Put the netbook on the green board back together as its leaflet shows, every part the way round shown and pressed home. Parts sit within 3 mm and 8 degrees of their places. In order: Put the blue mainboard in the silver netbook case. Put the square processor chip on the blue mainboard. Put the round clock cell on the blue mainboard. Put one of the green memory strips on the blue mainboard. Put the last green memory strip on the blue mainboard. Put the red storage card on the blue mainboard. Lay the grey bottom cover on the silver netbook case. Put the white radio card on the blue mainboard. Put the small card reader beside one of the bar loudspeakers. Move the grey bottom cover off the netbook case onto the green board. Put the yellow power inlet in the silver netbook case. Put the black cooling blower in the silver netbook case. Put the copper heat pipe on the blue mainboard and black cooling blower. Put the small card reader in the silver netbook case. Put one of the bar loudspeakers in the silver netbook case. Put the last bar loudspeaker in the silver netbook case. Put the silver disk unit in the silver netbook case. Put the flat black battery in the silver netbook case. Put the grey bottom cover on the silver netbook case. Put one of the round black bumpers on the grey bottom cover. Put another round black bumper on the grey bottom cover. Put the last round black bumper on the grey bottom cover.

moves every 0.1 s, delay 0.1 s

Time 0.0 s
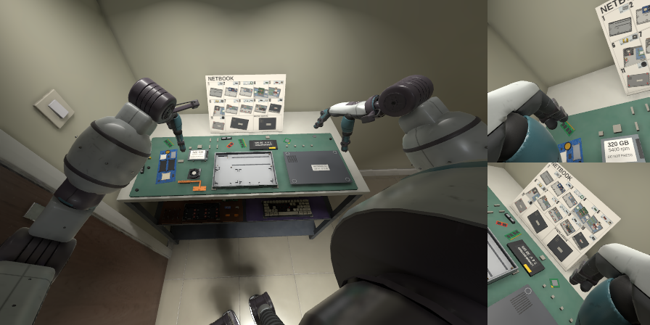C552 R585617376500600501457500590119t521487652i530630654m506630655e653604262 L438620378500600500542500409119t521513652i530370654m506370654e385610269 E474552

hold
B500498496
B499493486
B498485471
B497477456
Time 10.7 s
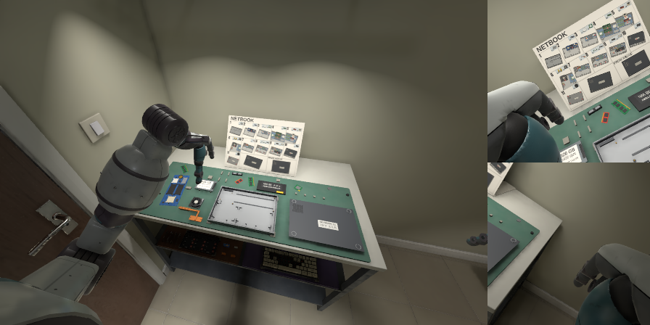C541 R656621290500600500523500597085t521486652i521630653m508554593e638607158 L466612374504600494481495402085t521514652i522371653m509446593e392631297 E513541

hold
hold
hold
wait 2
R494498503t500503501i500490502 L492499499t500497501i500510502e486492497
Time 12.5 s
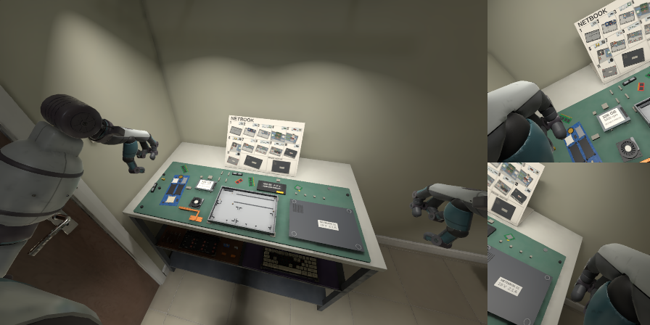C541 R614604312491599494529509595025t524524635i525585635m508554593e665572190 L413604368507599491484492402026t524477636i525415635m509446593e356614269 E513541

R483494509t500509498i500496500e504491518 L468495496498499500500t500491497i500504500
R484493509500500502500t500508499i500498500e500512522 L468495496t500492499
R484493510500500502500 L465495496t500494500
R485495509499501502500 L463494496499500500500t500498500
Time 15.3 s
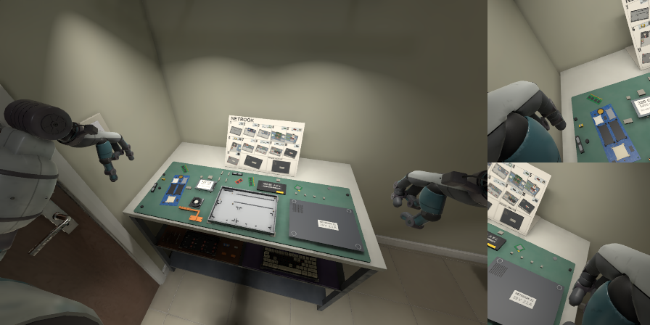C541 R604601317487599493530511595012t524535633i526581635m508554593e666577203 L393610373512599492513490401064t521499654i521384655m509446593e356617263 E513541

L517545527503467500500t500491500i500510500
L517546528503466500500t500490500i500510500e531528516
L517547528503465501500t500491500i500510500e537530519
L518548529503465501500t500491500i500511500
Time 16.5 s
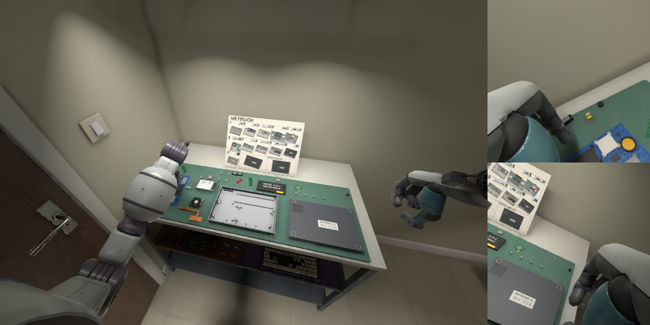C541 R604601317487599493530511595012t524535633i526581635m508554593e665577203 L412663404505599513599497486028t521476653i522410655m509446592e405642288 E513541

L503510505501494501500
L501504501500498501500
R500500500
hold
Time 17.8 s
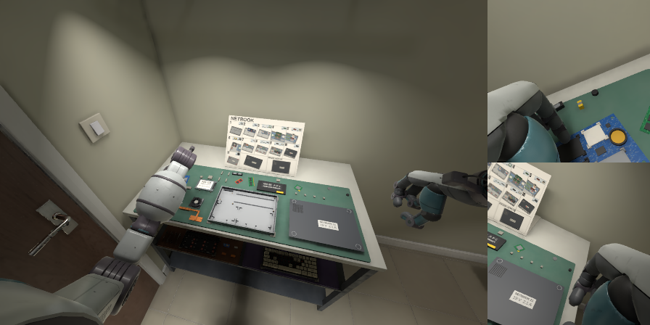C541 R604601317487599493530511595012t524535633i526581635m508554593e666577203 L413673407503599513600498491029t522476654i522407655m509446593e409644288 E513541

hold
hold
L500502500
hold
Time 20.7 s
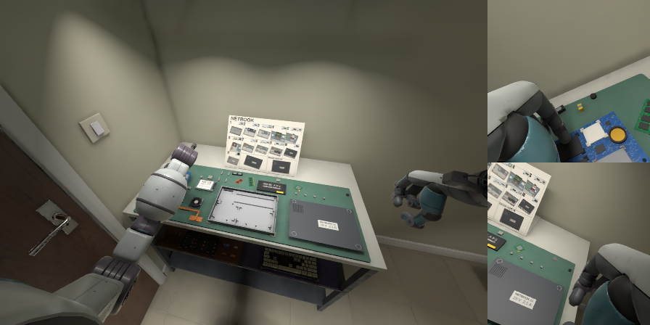C541 R604601317487599493530511595012t524535633i526581635m508554593e666577203 L420665405504599513598499481028t522474653i522408655m509444579e409644288 E513541

L547486489499523500500e493501493
L550490488499524500500e495501493
L551492489500524499500e498502494
L551493489500524499500e498502494
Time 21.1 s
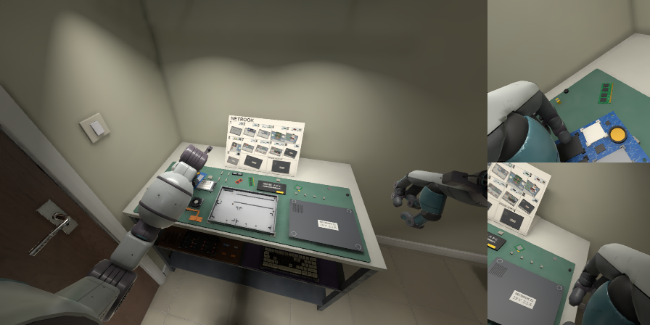C541 R605601317487599493530511595012t524535633i526581635m508554593e666577203 L440660400507599511587499451028t522474653i522408655m509444579e407645286 E513541

L551495488500525499500e498501496
L551496488500525499500e499500498
L551498488499525499500e500500499
L552499489499525499500e502500501
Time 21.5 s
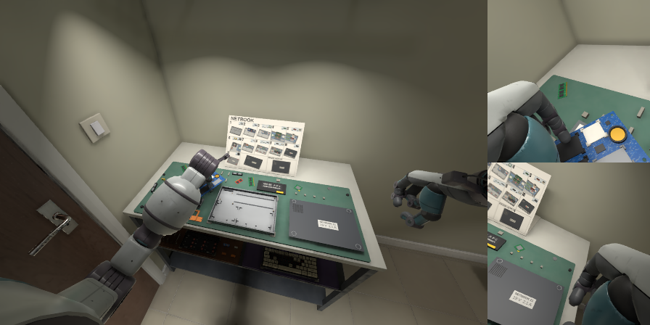C541 R604601317487599493530511595012t524535633i526581635m508554593e666577203 L461658395510599508565499424028t522474653i522408655m509444579e406645285 E513541

L552499489500525499500e503500502
L552501489500524499500e503500503
L552501489500524499500e504499505
L552501489500525499500e505499507
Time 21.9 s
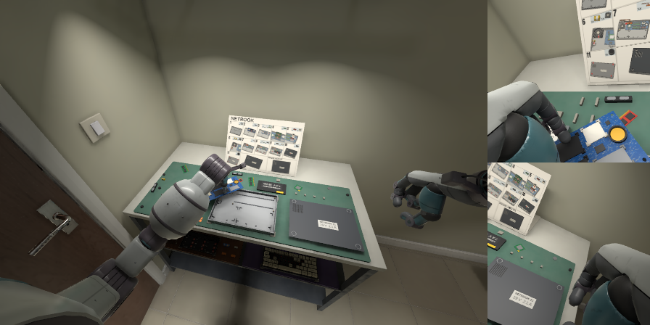C541 R604601317487599493530511595012t524535633i526581635m508554593e665578203 L482658391512599504536499407028t522474653i522408655m509444579e408645287 E513541

L552503489500525499500e507499508
L552505488500525499500e508499508
L552504490500524499500e510498510
L549507490500523499500e510498510
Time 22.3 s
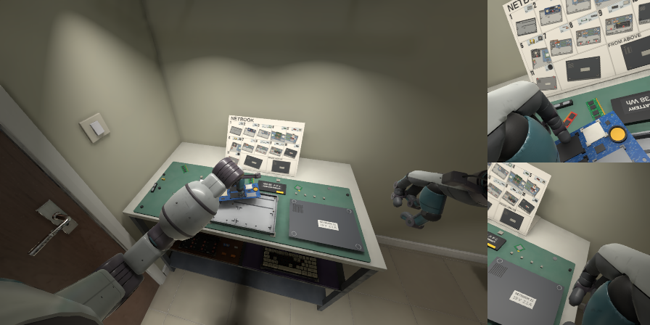C541 R604601317487599493530511595012t524535633i526581635m508554593e666577203 L503659386512599500502499400028t522474653i522408655m509444579e412644291 E513541

L544510490500521499500
L532514493500516499500
L520517496499510499500
L509517499
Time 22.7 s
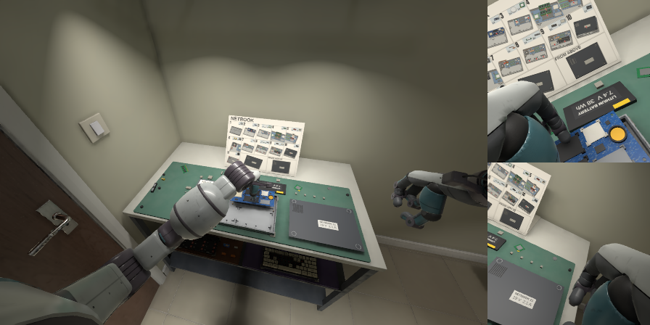C541 R604601317487599493530511595012t524535633i526581635m508554593e665577203 L516665382511599496479499402028t522474653i522408655m509444579e415644293 E513541

L503513500
L500507500
L500502500501500499500
L500500500
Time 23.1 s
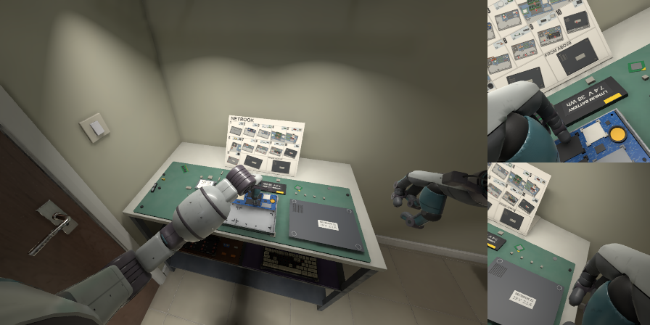C541 R604601317487599493530511595012t524535633i526581635m508554593e666577203 L518668382512599496478499402028t522474653i522408655m509444579e415644292 E513541

hold
hold
L499501499
L499502499500500501500
L499503498
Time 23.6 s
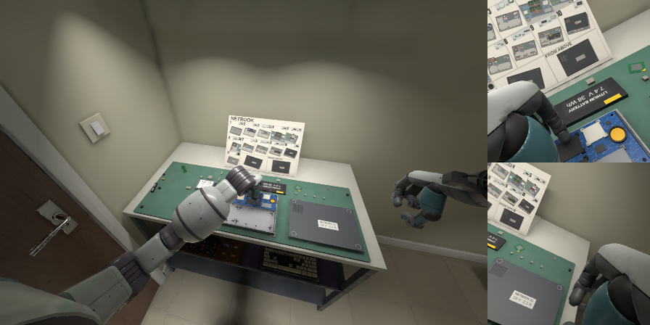C541 R604601317487599493530511595012t524535633i526581635m508554593e665577203 L517668382513599497478499402028t522474653i522408655m509444579e415645291 E513541

L500503498500501502500
L500505498
L500507499
L500504500
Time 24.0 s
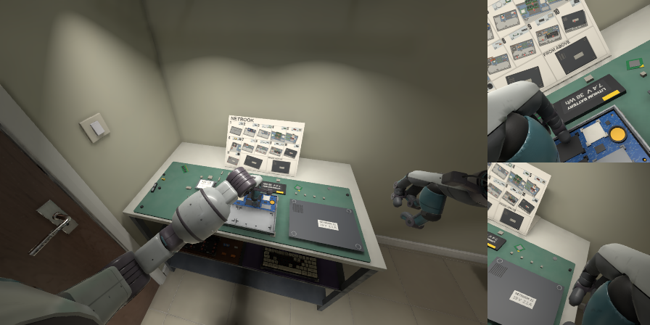C541 R604601317487599493530511595012t524535633i526581635m508554593e666577203 L517670381511599497477499403028t522474653i522408655m509444579e415645291 E513541

L499503500
L499502500
L500502500
hold
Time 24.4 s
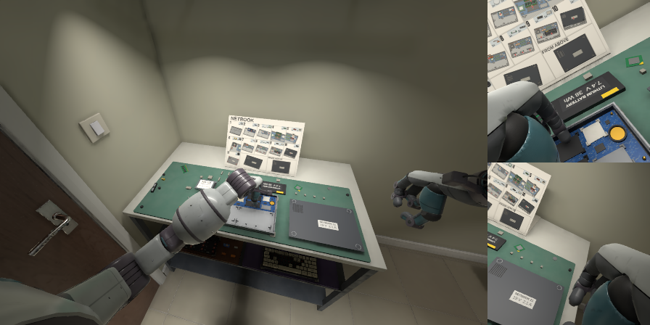C541 R604601317487599493530511595012t524535633i526581635m508554593e665577203 L517671381511599497477499403028t522474653i523408655m509444579e415645291 E513541

hold
hold
L500500500t500491498i501510498m500501503
Lt500498499i500503499m500500507
Lt499503500i499498500m500501512
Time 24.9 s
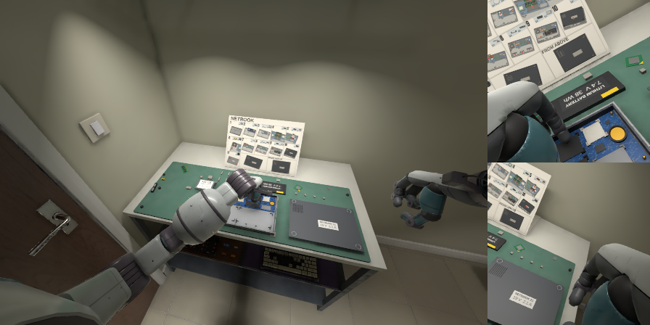C541 R604601317487599493530511595012t524535633i526581635m508554593e665577203 L517671381511599497477499403028t522475653i522408655m509445582e415645291 E513541

L500499500t499504500i499498500m500501510
L499497500t499504500
L499495500m500500502
L500492500
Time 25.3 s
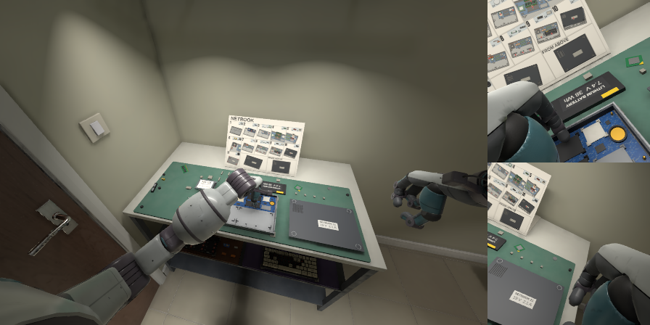C541 R604601317487599493530511595012t524535633i526581635m508554593e666577203 L517670381511599497477499403032t521478653i522406655m509446592e415645291 E513541

L500488500
L500484500
L500488500
hold
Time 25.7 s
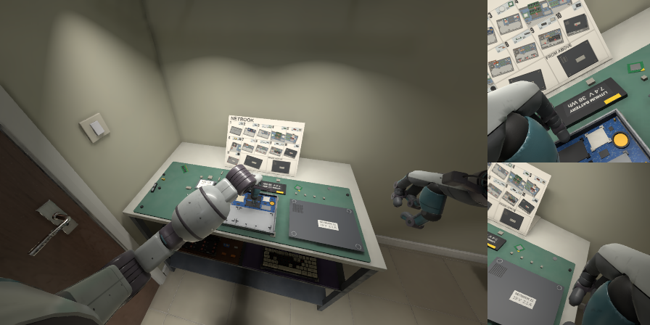C541 R604601317487599493530511595012t524535633i526581635m508554593e665577203 L517665381511599497477500403032t521479653i522406655m509446592e415644293 E513541

hold
hold
hold
L507500503500496500500t500496500i500504500
L515499506500492499500t500493500i501507500
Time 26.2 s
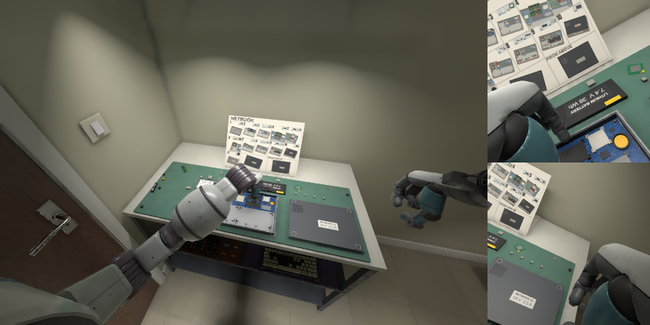C541 R604601317487599493530511595012t524535633i526581635m508554593e666577203 L517665381511599497478499403032t521479653i522406655m509446592e416644293 E513541

L525497510499487498500t500490500i501510500
L532497513500482497500t500489500i501511500e545505508
L543497517500477497500t500491500i500505500
L550499519500473496500t500498500i500504500e565498515
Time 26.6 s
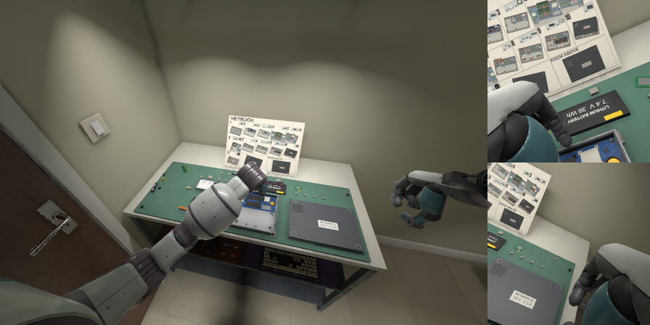C541 R604601317487599493530511595012t524535633i526581635m508554593e666577203 L528664386515599498498498400015t521467653i523418655m509446592e434647295 E513541

L556499520501470496500t500498500i500502500e568491520
L556501522502469496500t500497499i501507498e572488516
L557502521503469496500t500501500i500501500e578486509
L555504520503470497500t500501500i500501500e573479512
